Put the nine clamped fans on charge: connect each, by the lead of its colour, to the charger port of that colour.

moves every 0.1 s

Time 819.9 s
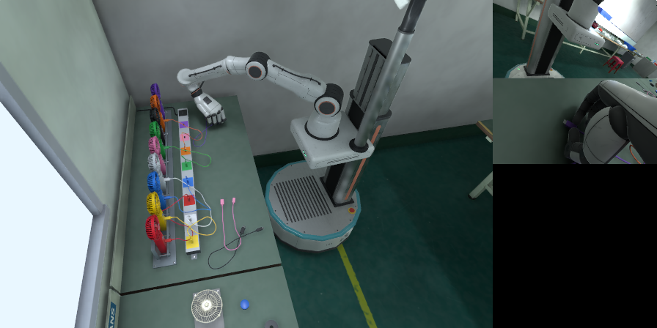C550 R457786560508600502579494439000t524551654i526580656m509561600r486557590l470556581e514687546

Rm500500496r500500496
Rm500501496r500501496l500501497
Rm500501497l500501497
Rr499502498
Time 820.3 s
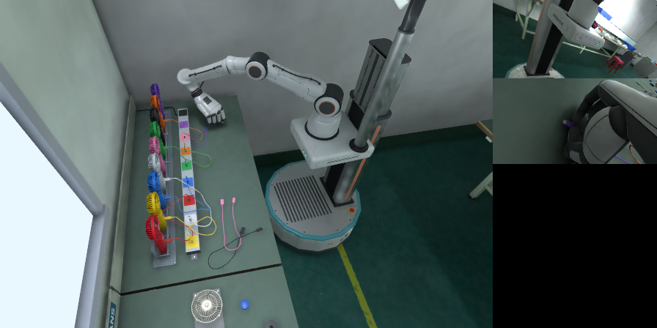C550 R457786560508600502579494439000t525551654i526580657m509562595r486558585l469558577e514687546

hold
hold
R502500499
hold
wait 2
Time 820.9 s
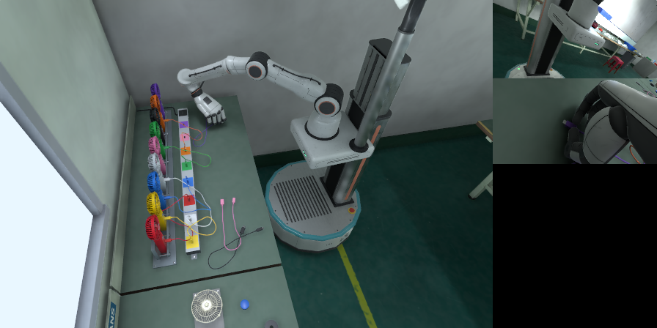C550 R458786560508600502579495439000t524551654i526580657m509562595r486559585l469558576e514687546

R501496499
R501491499
R501486500
R501485500t501503499r500501499
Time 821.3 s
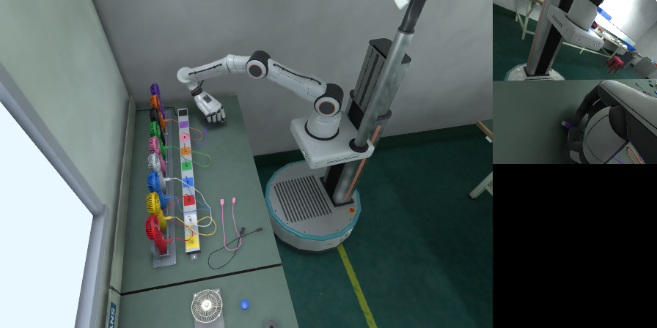C550 R458783560508600502579495439000t525551654i527580657m509562595r486559585l469558576e515685545

R501490500
hold
Rt500503499i500497499
hold
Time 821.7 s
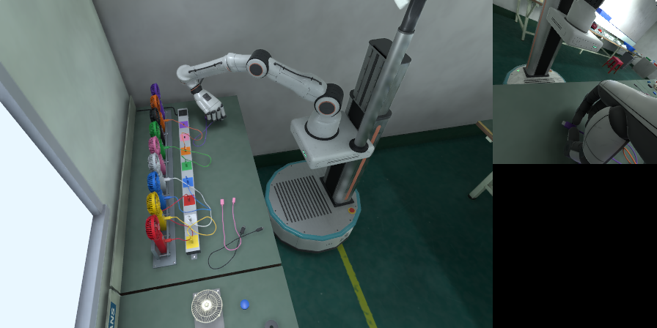C550 R458781560508600502579494439000t525552654i526580657m509562595r486559584l469558576e515684545

hold
hold
hold
R496489500499501501500
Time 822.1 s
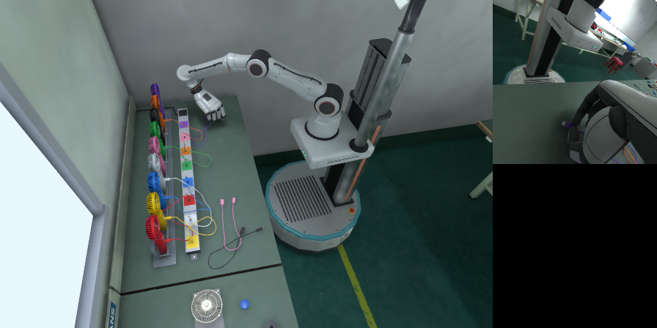C550 R457780560508600501579494438000t525552654i526580657m509562595r486559584l469558576e515684545

R491480500499503502500
R487479500498508504500
R484484500496513506500
R481488501495515508500
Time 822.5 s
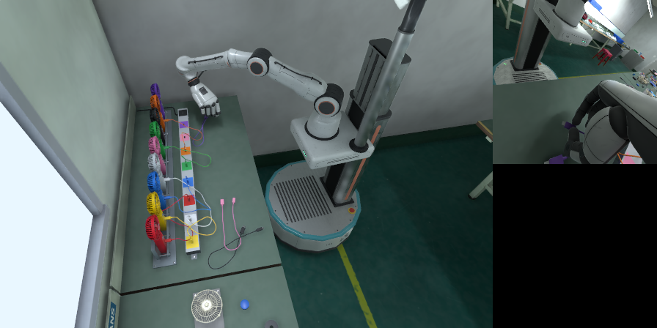C550 R450773560501600496569497428000t525552654i526580657m509562595r486559584l469558576e516683548

R479491500495516509500
R478492501495516509500
R477493501495515509500
R477496501495516510500
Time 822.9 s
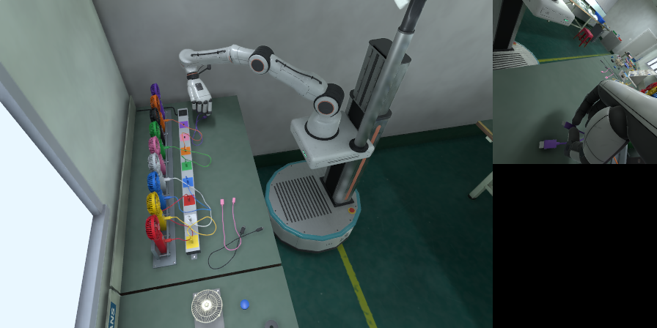C550 R439770560487599490550498414000t525552654i526580657m509562595r486559584l469558576e518683552

R477498500495516510500
R477499500495516510500
R477502500496516510500
R480505500496514509500
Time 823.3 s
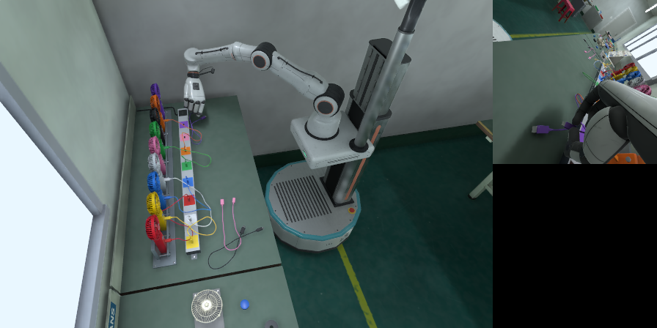C550 R428771560472595488529497404000t525552654i526580657m509562595r486559584l469558576e521680555

R482508500497511508500
R487512501498507505500
R491515500499504503500
R496510500
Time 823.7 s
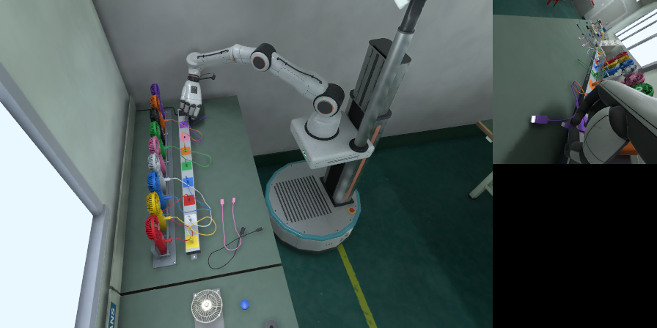C550 R422776560466593488519495402000t525552654i526580657m509562595r486559584l469558576e520682556

hold
R501498499
hold
R501499499
hold
R499501499
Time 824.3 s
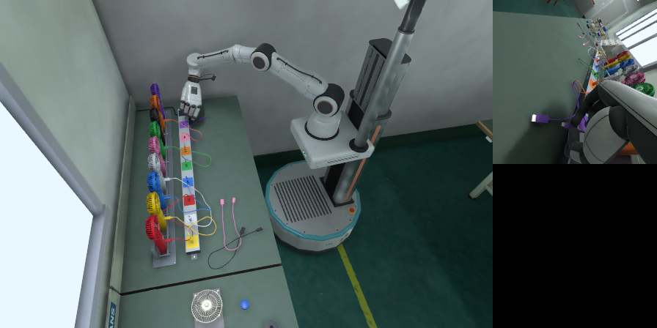C550 R422776560466593489520495402000t525552654i526580657m509562595r486559584l469558576e520682556

R495504498
R495506498
R498506499500500501500
R500504500
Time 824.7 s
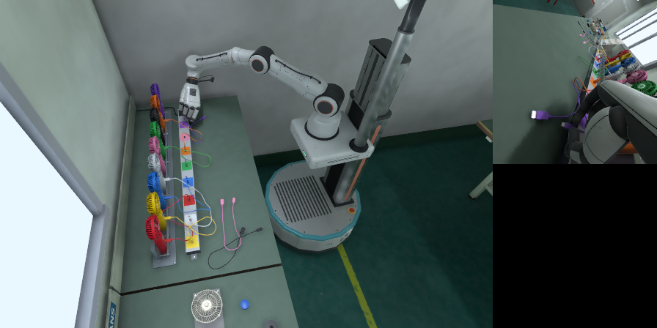C550 R420779560465593488520495402000t525552654i526580657m509562595r486559584l469558576e519686556

R501504500
R501503499
R500499498
hold
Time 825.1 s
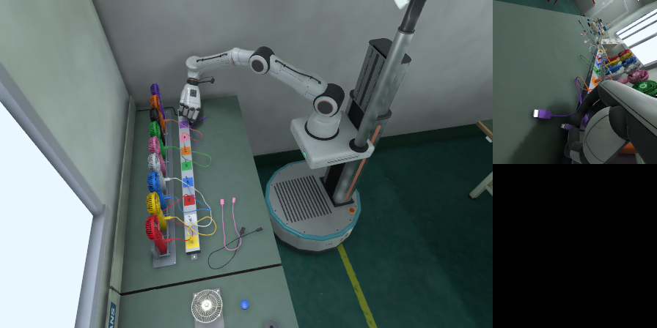C550 R420780560465593488520495402000t525552654i526580657m509562595r486559584l469558576e519686556

R500500499
R500503499
R500504499
R500503499
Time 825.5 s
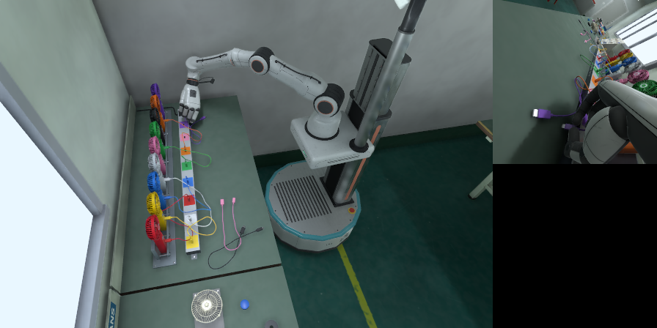C550 R419781559465593489520495402000t525552654i526580657m509562595r486559584l469558576e519687556

hold
hold
R500503499t500501500i500498499
R500504499t500500501i500499500
R500505499t500499500i500501500
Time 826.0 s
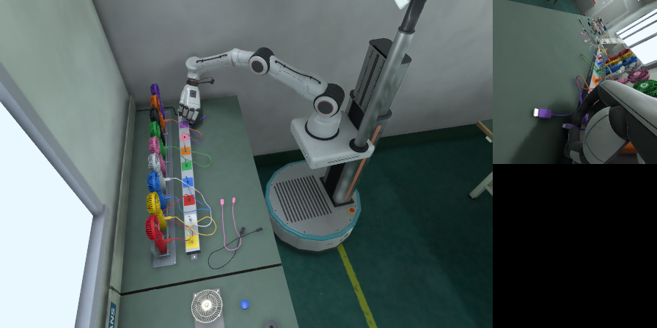C550 R419781559465593489520495402000t524552654i526580657m509562595r486559584l469558576e518687556

R500506499t500498500i500502500
R500505499t500498500i500502500
hold
Rt500499500i500501500
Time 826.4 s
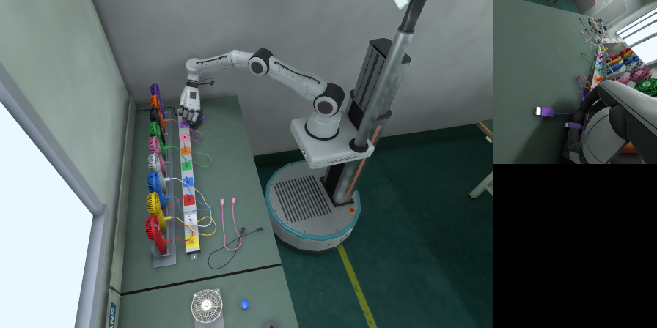C550 R419783559465593489519495402002t525550654i526582657m509562595r486559584l469558576e518688556

Rt499500501i500497500m499500511r500498510l501498509
Ri500495500
Ri500495500
Rt500504499i500498498m500500501r500500501l500500501
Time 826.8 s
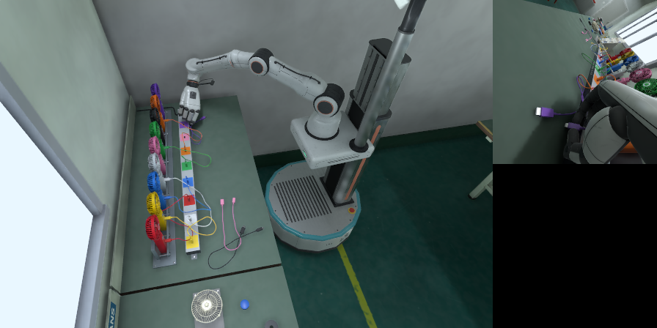C550 R419783559465593489519495402001t525549655i526580658m509562605r486557594l470556585e518688556

Rt500510496i501493495m500500496r500500496l500500497
Rt501515493i502488492l501500496
Rt501515493i503487493m500500495r500500496l501501496
Rm500500495r500500496l501501496
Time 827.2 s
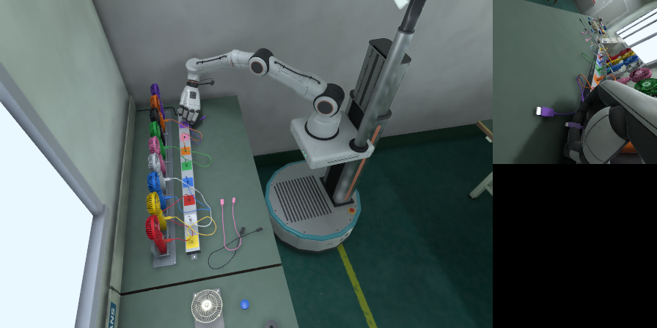C550 R419783560465593489519495402000t525552653i526580656m509562601r486557590l470556581e518688556

Rr500500496
Ri502487493m500500496r500501496l501501497
Rm500500496r500501496l500501497
hold
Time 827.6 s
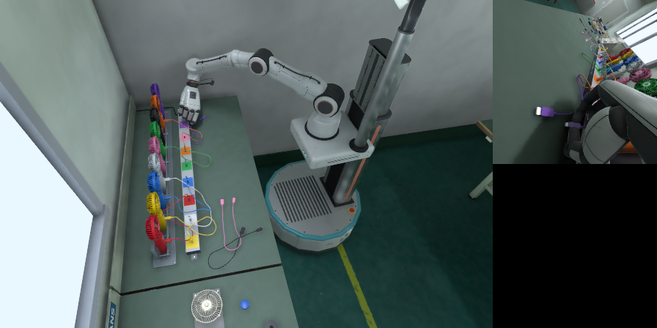C550 R419783559465593489519495402000t525552653i527580656m509562595r486558585l470558577e518688556

Rm500500496r500501496l500501497
R502498499m500501496l500501497
R504495500
R505491500t501512495i501488494m500502498r499502498l500501498
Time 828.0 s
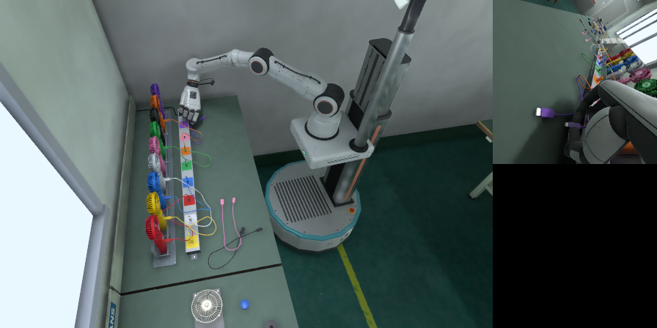C550 R420783559465593488520495402000t525552653i527580656m509563590r486559581l469559573e518687556

R507485501t501507497i500492496m500502498
R509480500t501505498i500494497r499502498
R511474495499500500500m500500499
R512472490497501500500
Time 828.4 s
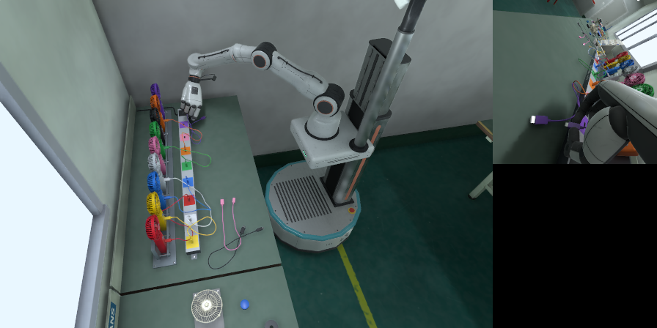C550 R423775559464593488519495402000t525552654i526580656m509565588r486561579l469560572e522679555

R511475490493505502500t501507498
R509479493488509503500t501508497i501492496
R508485496486511503500t501510496i502490495
R506489497486512504500t501511495i502489494
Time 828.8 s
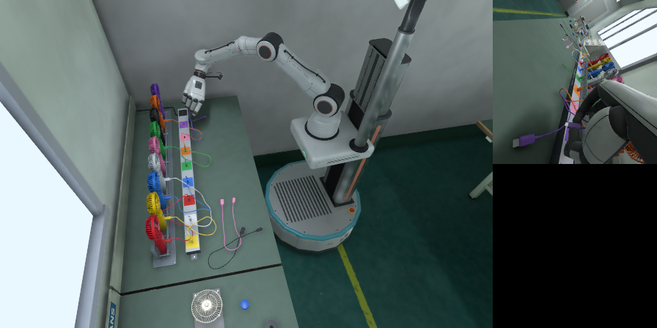C550 R426766556460590481510484402000t525552654i526580656m509564588r485561579l469560572e528669556

R505491496486513504500t501512495i502488494
R505491497486513504500t501514494i502487493
R505491498487513503500
R505492498488513503500t502513494
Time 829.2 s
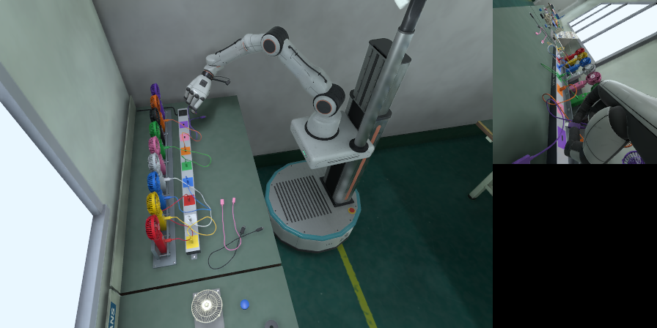C550 R428761554450582472490462408000t525553654i526580656m509564588r485561579l469560572e533664558

R505492497488513503500
R505492497488514503500
R505492497489515502500
R505491497490515502500
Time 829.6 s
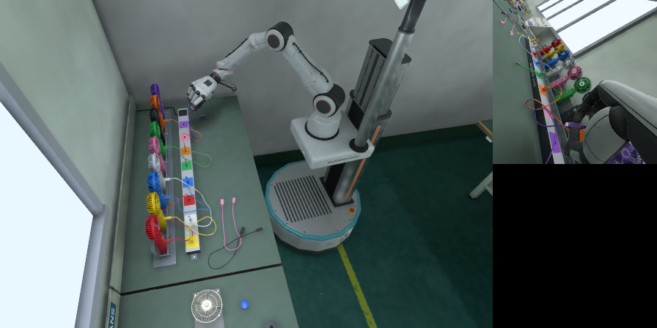C550 R429758553442575470475448419000t525553654i526580656m509564588r485561579l469560572e537658558

R505491496490515502500
R505491496490515502500
R505490496491515502500
R505490496492516501500
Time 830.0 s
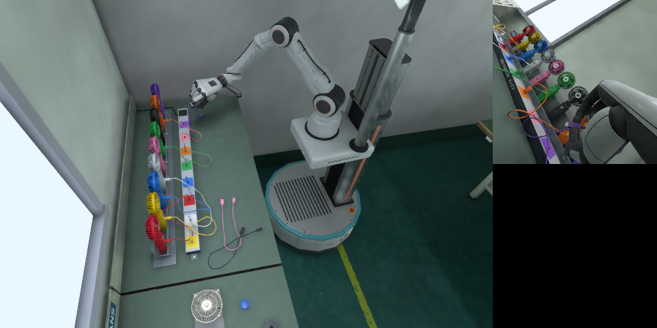C550 R430754552433570474458436436000t525553654i526580656m509564588r485561579l469560572e542652555

R506489496493516501500
R506489496494516501500
R506488496494517501500
R505488496494518501500
